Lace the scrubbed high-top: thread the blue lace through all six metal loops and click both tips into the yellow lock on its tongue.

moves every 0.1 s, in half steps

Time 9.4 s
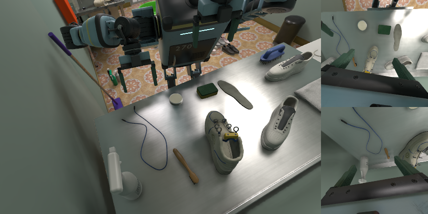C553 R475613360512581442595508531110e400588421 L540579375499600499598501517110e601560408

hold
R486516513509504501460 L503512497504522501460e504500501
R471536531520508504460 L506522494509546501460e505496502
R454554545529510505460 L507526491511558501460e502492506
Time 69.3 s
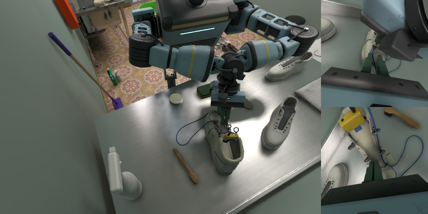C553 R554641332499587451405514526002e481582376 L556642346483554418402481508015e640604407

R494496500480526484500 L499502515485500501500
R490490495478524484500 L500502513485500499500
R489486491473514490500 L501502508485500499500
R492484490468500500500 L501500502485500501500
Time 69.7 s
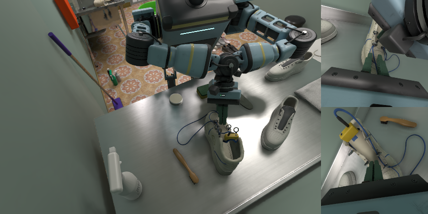C553 R552638331499576435411529535002e478580377 L556643349483545412402482510015e641608407

R494484489473492507500 L499500496487500500500
R496482489488492508500e502482506 L501498489491500499500
R494482489502494506500 L499494485500500500500
R496484489511494507500 L499488485511500501500
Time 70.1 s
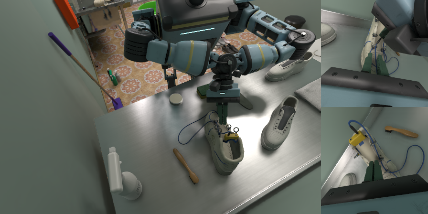C553 R551635329499572430407526528002e478577378 L556642346483542411402482510015e640609407

R501488491518490509500 L500482487519500500500
R507492495524484513500 L500480487523500500500
R510496499526482514500 L499480485523500500500
R513498500525482512500 L501484485523500498500
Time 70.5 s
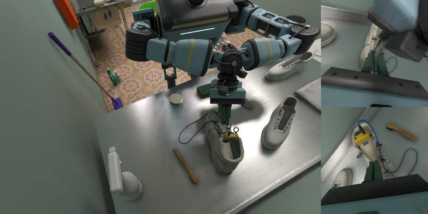C553 R553633328499583444403513520002e479577378 L556638343483556419402481507015e640602406

R511500501527484510500 L502486482521500499500
R508502499528486507500 L504486482519500500500
R508502497527486505500 L506488481517500500500e496476499
R509502497527488505500 L506492481515500501500e493478498
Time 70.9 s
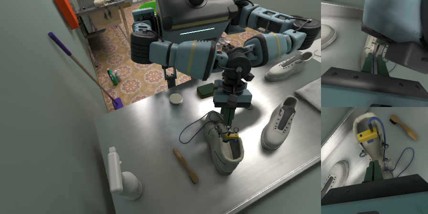C553 R555633327500593462401504510002e483580377 L557635339483567428402480504015e638596406

R509504497529490505500 L504494480513500500500
R509504497528490503500 L504494480513500500500
R508500497526490502500 L502494480511500501500
R506500498524492502500 L500496483508500499500
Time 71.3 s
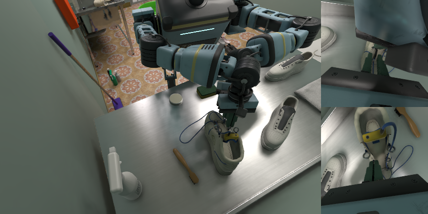C553 R556634327500599483400501503002e491584377 L557634335483573434402480503015e636594405

R504498499518494502500 L501496489506500500500
R502500499
hold
L498500501
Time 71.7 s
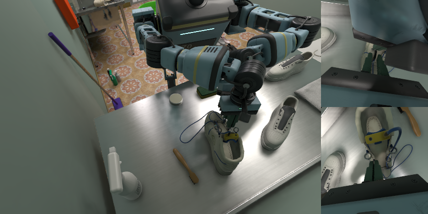C553 R557634327500599489400500501002e495585378 L557633334483574435402480502015e635593405

hold
L499500498500500500485
hold
L500500500
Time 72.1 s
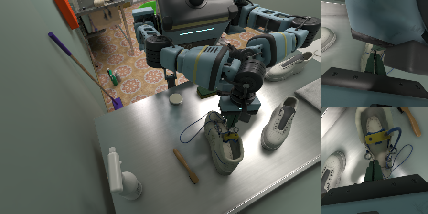C553 R557634327500599488400500501002e495585378 L557633334483574435402480502005e635593404

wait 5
L502502499
hold
hold
R500498500500498500520
hold
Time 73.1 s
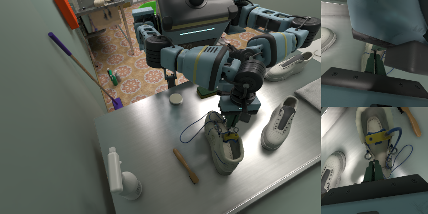C553 R557634327500599488400500501011e495585378 L557633334483574435402480502005e635594404

hold
hold
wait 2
R500502500502500499500 L501500502502500499500
R502502499504502501500 L499502504504500501500
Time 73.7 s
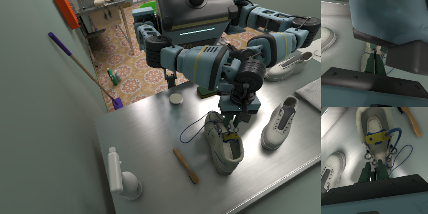C553 R557634327500599489400500501022e495586378 L557633334483575436402480502005e635594404

R501500497504502501500 L498504507506502500500
R501500497504500499500 L501506508508502499500
R499502496504500499500 L501506508508500499500
R499502496504500501500 L499508509509500501500
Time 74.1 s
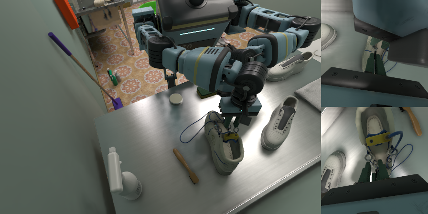C553 R557634326500600492400500501022e497586378 L557635335483578440402480502005e635594404

R501500496504500501500 L498510507511500501500
R501500496504500501500 L501510502511500501500
R499502496 L500508500510500499500
R499502496503500501500 L499508498508500499500
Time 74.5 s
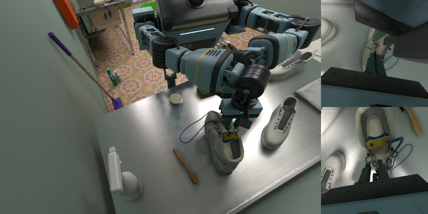C553 R557634325500600495400500501022e500587379 L557637336483583447402480500005e633594404

R501500497 L501504497506500500500
R502500499502500499500
L500500500
hold
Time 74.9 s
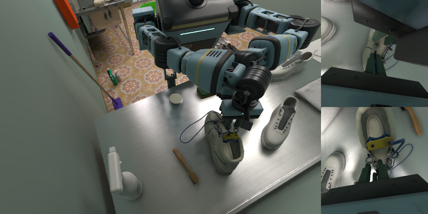C553 R557634325500600496400500501022e502588380 L557637336483584449402480499005e633594403

hold
hold
R499500498502500499494 L501500497
L502500493
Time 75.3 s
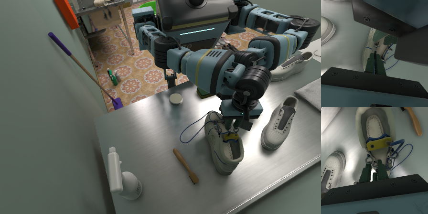C553 R557634325500600497400500501016e502588380 L557637336483584449402480499005e633594403

R502502499 L501502491498500501500
R502502499498500501500 L499502492492500501500
R500502500492500501500 L501504491485500499500
R500502500485500501500 L501504491478500499500
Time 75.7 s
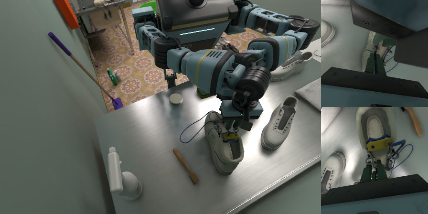C553 R557634324500600495400500501016e501588379 L557638334483581444402480501005e633595403

R499502498481500500500e463482492 L499504492475500500500
R500502500477500500500 L499504492471500502500
R500502500475500500500 L501504491468500500500
R500502500472500499500 L499504492468500500500e510514505
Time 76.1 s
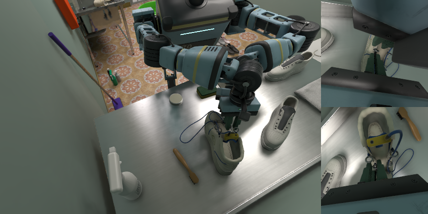C553 R557635324499597478400500501016e493584378 L557639332483567428402480505005e636599405

R500504500470500500500 L500502494470500500500
R500504500470500500500 L500500494470500500500
R502508499473500501500 L501502496473500501500
R501506497477500500500 L501498496475500502500
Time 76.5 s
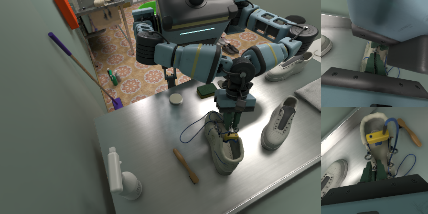C553 R557636324499590457400500502016e487581377 L557639331483550415402482509005e638603405

R500504500485498501500 L499500498485500501500
hold
R499500498500500500500
hold
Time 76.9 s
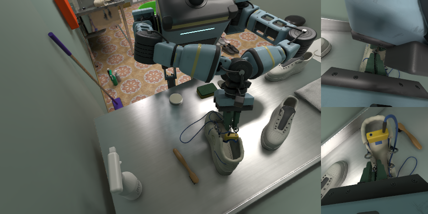C553 R557636324499587451400500501016e486580377 L557639331482544412402482510005e638605406

hold
R500502500
R498504501
R498504501
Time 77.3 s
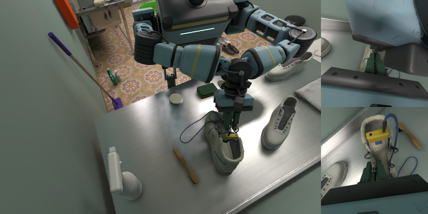C553 R557637324499587451400500501016e486581377 L557639331483544412402482510005e638605406

hold
hold
R499502498500500500484
hold
hold
